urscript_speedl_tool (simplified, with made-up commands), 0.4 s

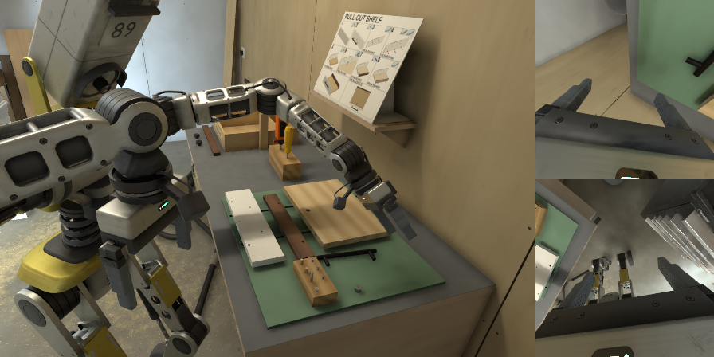R -143 329 345, 0 100 0, -37 0 -93, 110. L 317 472 626, 58 68 -45, 3 53 85, 110. Base. Camera 1431, 1 48 88, 100 -2 0

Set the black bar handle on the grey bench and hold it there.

right: speedl(in_tool([0.000, 0.000, 0.000, 0.00, 0.00, 0.00]), a=5)
right: rq_move(0)
left: speedl(in_tool([0.036, 0.138, 0.028, -0.81, 0.42, -0.08]), a=5)
left: rq_move(0)
set_base([0.000, 0.000, 0.000])
